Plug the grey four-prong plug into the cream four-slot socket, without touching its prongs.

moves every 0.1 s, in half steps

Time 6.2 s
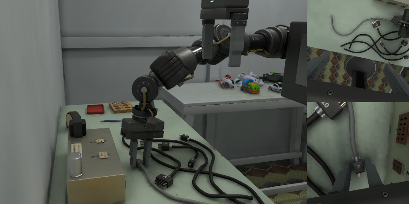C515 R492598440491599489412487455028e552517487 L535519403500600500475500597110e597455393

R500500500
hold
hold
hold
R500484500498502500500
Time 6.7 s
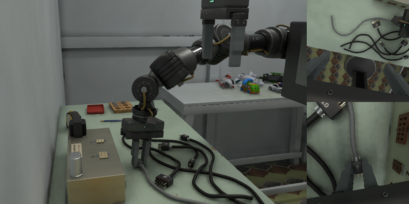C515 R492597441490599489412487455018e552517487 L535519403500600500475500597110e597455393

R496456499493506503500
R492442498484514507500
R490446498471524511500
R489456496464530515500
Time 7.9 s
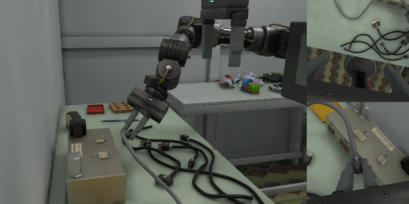C515 R483574439445565447417454531018e535510533 L535519403500600500475500597110e597455393

R477478502458532518500
R479480504458532518500
R477482504456532518500
R475482505455532520500
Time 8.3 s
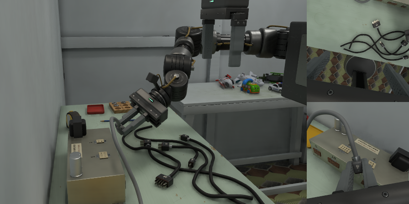C515 R478570439426541446433459562018e534520539 L535519403500600500475500597110e597455393

R474484507455532520500
R472488509456532518500
R470494508456532518500
R466500508456532518500
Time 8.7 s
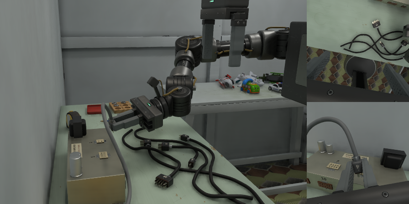C515 R473568441413519455451473583018e535529535 L535519403500600500475500597110e597455393

R462508507456532518500
R465514503460526515500
R471520500471518511500
R482518498484512507500
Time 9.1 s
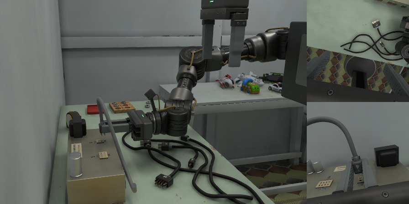C515 R465570442404497472472497596018e538538523 L535519403500600500475500597110e597455393

hold
R498502498498500502500
hold
hold
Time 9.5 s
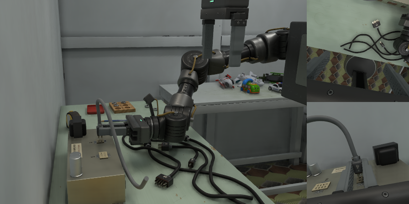C515 R464572442404495474474500597018e539541520 L535519403500600500475500597110e597455393

hold
hold
R502498500
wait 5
R500502500500502500500
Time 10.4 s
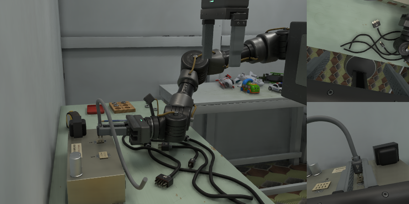C515 R464572442404495474474500597018e539541520 L535519403500600500475500597110e597455393

R498506500
R498508500
R500508500
R502508500
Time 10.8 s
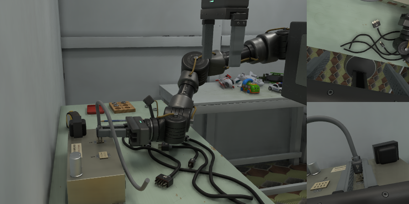C515 R464573442403495475475500597018e539542519 L535519403500600500475500597110e597455393

R502508500
R500508500
R500510500
hold
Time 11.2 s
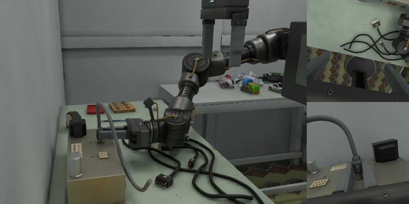C515 R464574442403494475475500597018e540543519 L535519403500600500475500597110e597455393

R502506500
hold
hold
hold
hold
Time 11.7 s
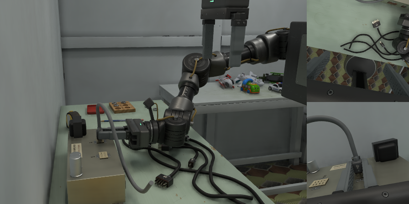C515 R464574442403494475475500597018e540543518 L535519403500600500475500597110e597455393

R502512500
R500518500
R500524500501500496500
R500526500
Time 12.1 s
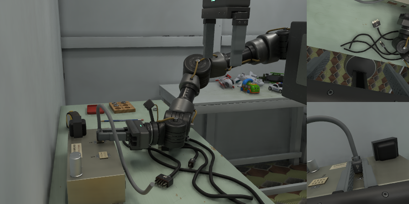C515 R464575442403494475475500597018e540544518 L535519403500600500475500597110e597455393

R500528500
R500530500
hold
hold
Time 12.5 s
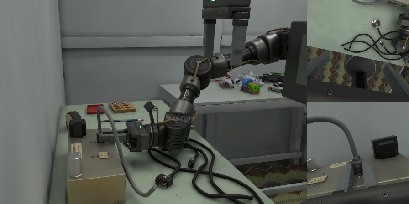C515 R464576442403493475475500597018e541545517 L536519403500600500475500597110e597455393

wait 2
R500514500
R500506500503500496500
R500500500
R500496500500500498500
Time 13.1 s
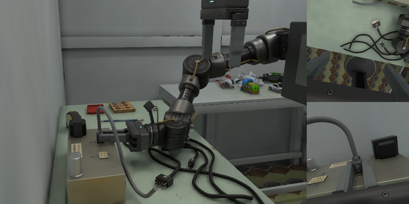C515 R464576442403494475475500597018e540544518 L535519403500600500475500597110e597455393

R500496500500500500500
hold
hold
R500496500500500500526
hold
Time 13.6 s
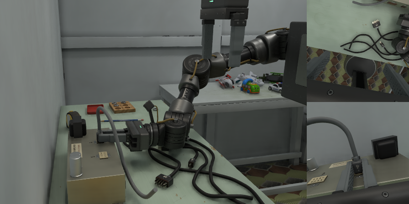C515 R464576442403494475475500597025e540544518 L535519403500600500475500597110e597455393

hold
hold
R502500500
R514500503
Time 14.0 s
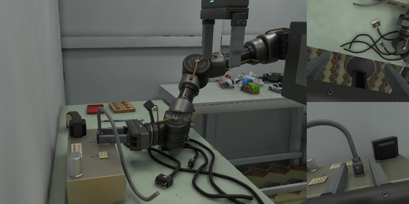C515 R464576442403494475475500597044e540544518 L535519403500600500475500597110e597455393

R529498508
R545490511
R552480514
R552468514
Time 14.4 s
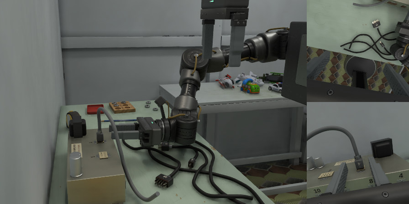C515 R472574444403494475475500597044e539539520 L535519403500600500475500597110e597455393

R548458514
R537456509
R523464507
R512480502
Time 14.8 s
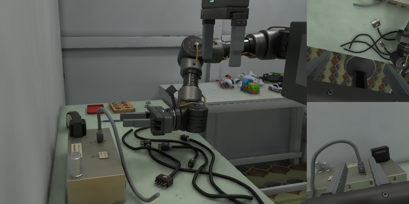C515 R480565446403494475475500597044e537528520 L535519403500600500475500597110e597455393

hold
hold
hold
hold
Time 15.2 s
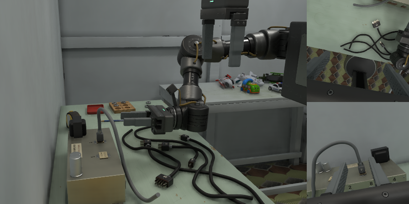C515 R480565446403494475475500597044e537527520 L535519403500600500475500597110e597455393

hold
hold
hold
hold
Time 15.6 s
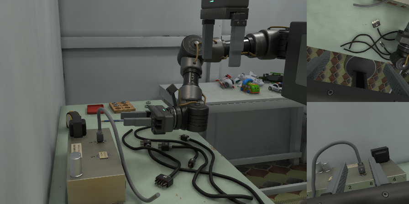C515 R480565446403494475475500597044e537527520 L535519403500600500475500597110e597455393

done
